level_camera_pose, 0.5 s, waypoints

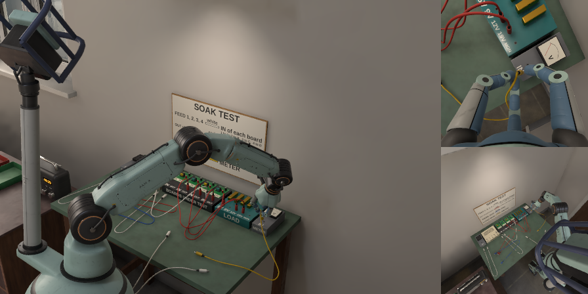R 185 1012 1485, -19 90 40, 97 23 -5, 13, tips 0 -7 146, 24 14 146, -7 4 146. Base. Camera 1131, 1 45 89, 100 -3 0
R546753621481590540597523495013t500500500i500500500m500500500 B500500500

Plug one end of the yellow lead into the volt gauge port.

R547752622512594531599491489011m501499499
